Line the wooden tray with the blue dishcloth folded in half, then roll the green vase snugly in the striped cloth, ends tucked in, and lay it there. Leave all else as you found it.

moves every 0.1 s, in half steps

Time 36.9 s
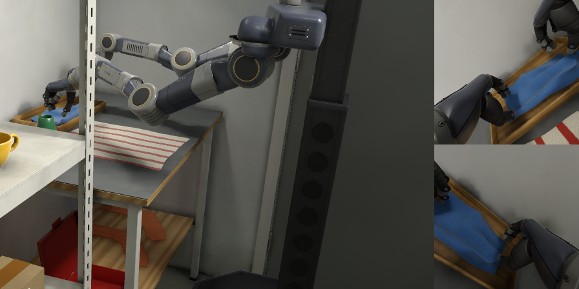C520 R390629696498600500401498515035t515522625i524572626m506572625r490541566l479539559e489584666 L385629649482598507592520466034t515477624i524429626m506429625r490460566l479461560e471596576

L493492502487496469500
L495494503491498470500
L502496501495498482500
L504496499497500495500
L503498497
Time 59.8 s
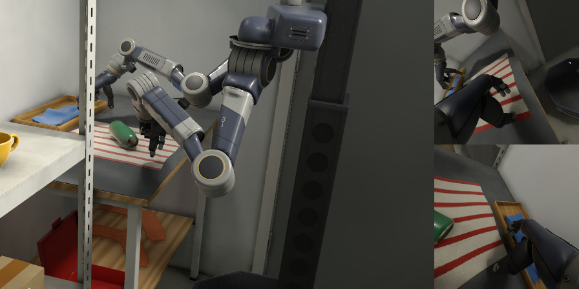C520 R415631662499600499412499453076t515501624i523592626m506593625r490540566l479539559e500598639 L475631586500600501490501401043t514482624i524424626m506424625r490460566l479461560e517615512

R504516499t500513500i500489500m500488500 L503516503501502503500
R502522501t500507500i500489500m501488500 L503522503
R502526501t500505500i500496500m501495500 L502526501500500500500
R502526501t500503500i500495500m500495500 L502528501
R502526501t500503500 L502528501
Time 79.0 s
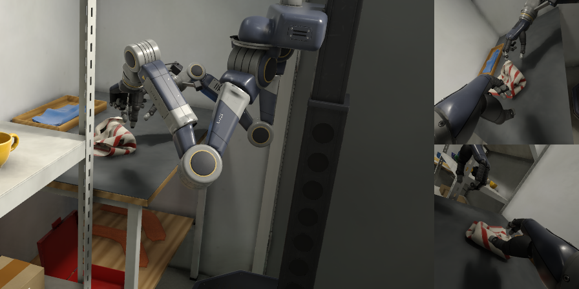C520 R456622633462587468426450455042t554545618i526605623m507599629r489542590l478538570e557634659 L458608575498600504544505410028t515475625i524431625m506432625r490460566l478461559e508612514

Rt495548463i500522484r495587500l480580508
Ri500509492m499516488r498549482l486555488
Rt489510494i500505495m499508492l497523484
Rt494503499m499506493r499509491l502507493
R498518499t497502499l502504495
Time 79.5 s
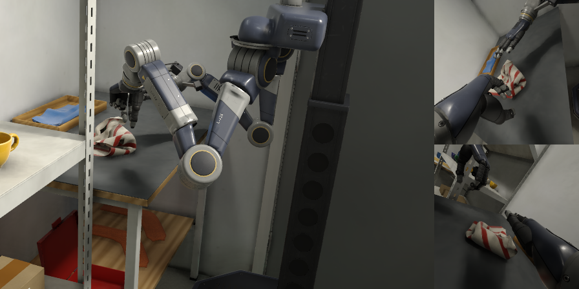C520 R456622633462586468426450455029t557603576i527642599m504651604r483640602l459621587e557634659 L458608575498600504544505410028t515475625i524431625m506432625r490460566l478461559e508612514

R491554495t498501500i500499500l501502498
R488576492t499500500m500501499
R490578491t501500500i500503496
R492568493t500500499
R493556496l500500499
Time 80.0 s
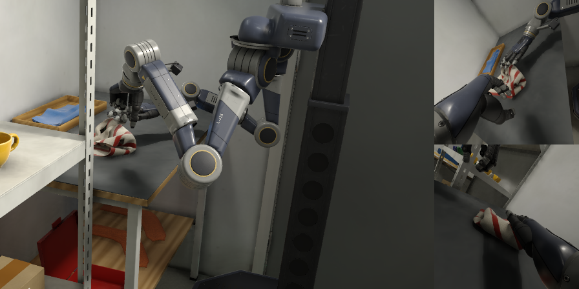C520 R453640631462587467426450455028t556604575i526640601m504653602r482645597l460623585e563634661 L458608575498600504544505410028t515475625i524431625m506432625r490460566l478461559e508612514

R486540491
R469522480l500500499
R457512470i500499500l500500501
R452508466i500500499
R450506465l500498502
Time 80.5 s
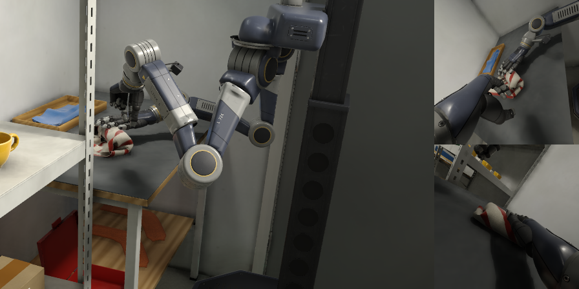C520 R443645624461586467426449455029t556604574i526641600m504653602r482645597l460625583e555634659 L458608575498600504544505410028t515475625i524431625m506432625r490460566l478461559e508612514

R448508465i501504494l500499501
R448508465i501505493l500498502
R448506467t499499503i501504494
R450508467t502498503i500503496l500499501
R450508467t501498504i500502498
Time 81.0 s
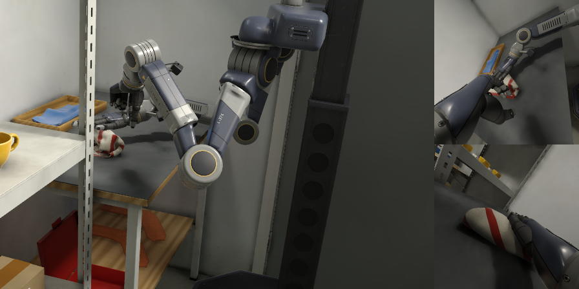C520 R430645615461586466426449455029t556605572i527643598m504653602r482645597l460622586e541632654 L458608575498600504544505410028t515475625i524431625m506432625r490460566l478461559e508612514

R448508465t498499504l500501499e450480472
R448508465i500502497
R448510465t499499502
R450512465i500499500 L499500502
R450508465t501500500i500499502
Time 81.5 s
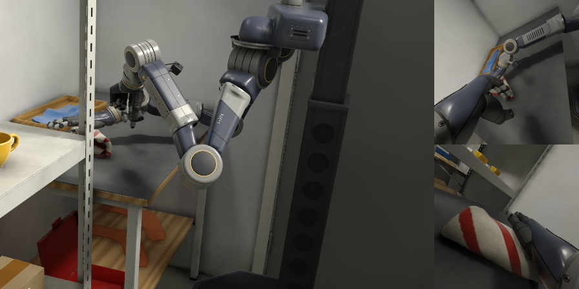C520 R413644605462586467426450455031t555603576i527645595m504653602r482645597l460623585e526625647 L458608575498600504544505410028t515475625i524431625m506432625r490460566l478461559e508612514

R453500464
R468476475t500501499
R495438496t501500499i500500499
R531430520t501500499i500501498
R566462542t501500499
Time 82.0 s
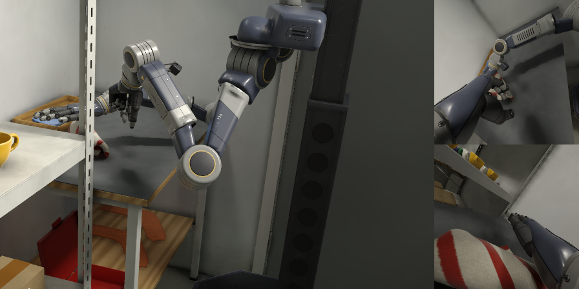C520 R409634601462587468426450455030t556603575i527643598m504653602r482645597l460623585e520621645 L457608575498600504544505410028t515475625i524431625m506432625r490460566l478461559e508612514

R585492555t499501499i500501498
R588500560
R585500556
R580500553
R559500540
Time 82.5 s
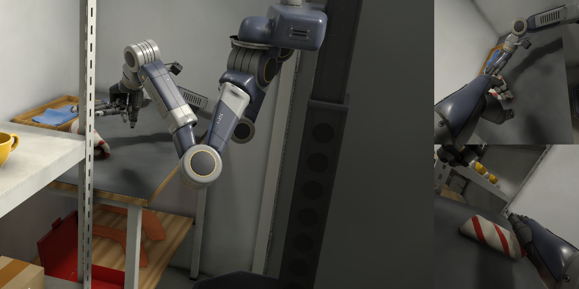C520 R431633616461586468426450455028t555604574i526641600m504653602r482645597l460623585e540631653 L458608575498600504544505410028t515475625i524431625m506432625r490460566l478461559e508612514

R527500519
hold
hold
hold
R500526494
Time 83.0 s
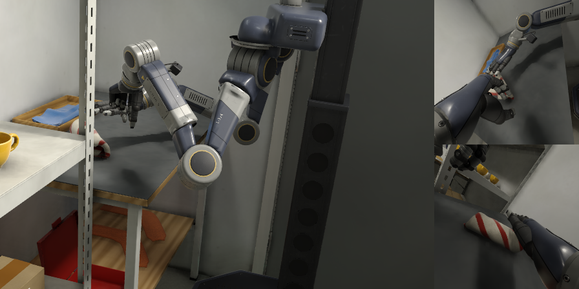C520 R435633618462586468426450455028t555604574i526641600m504653602r482645597l460623585e543632654 L457608575498600504544505410028t515475625i524431625m506432625r490460566l478461559e508612514

R496552486
R492556487
R487544489
R473526481
R457510470
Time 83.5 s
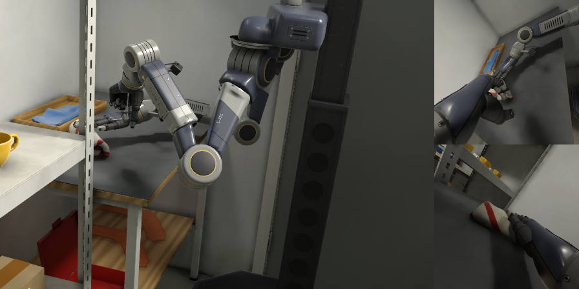C520 R430645614461586467426450455029t555604574i526642599m504653602r482645597l460625583e542632654 L458608575498600504544505410028t515475625i524431625m506432625r490460566l478461559e508612514

R450508465i501503496l500498503
R448506465l500497504e446478470
R448504465i501503495l500496505
R448504465l500497504
R448504467i500502495l500496504
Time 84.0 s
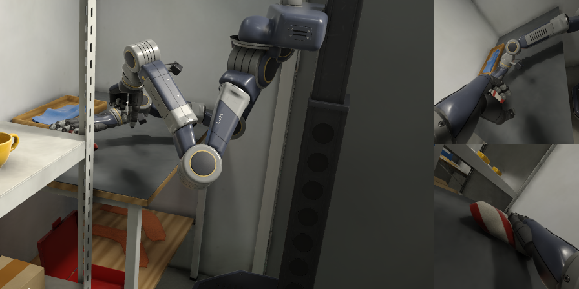C520 R417645605461586467426450455029t555604574i527643598m504653602r482645597l460624584e528626647 L458608575498600504544505410028t515475625i524431625m506432625r490460566l478461559e508612514

R448504467t500499501
R448502467i500501498l500497502
R450494467i500499502
R467460479t500499502l500501499
R488422490503500499500
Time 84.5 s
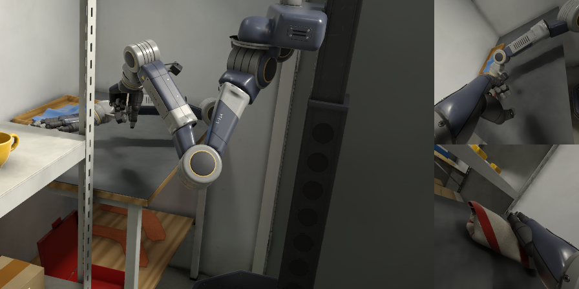C520 R402642595462587468426451455030t556604575i527644596m504653602r482645597l460620587e514616642 L457608575498600504544505410028t515475625i524431625m506432625r490460566l478461559e508612514

R507398498511498493500l500502498
R518396502520498483500t500501499
R521404507524500478500l500501499
R520418509523500480500
R513450506514500488500t501500500
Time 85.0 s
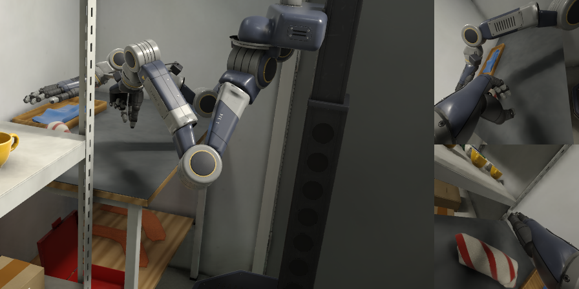C520 R406616596475595483421470447029t556604574i527643597m504653602r482645597l460623585e506606638 L458608575498600504544505410028t515475625i524431625m506432625r490460566l478461559e508612514

hold
Rt501499500
Rt499500500
R504498501t497501500
Rt502497505i499496506m500498503r500500501
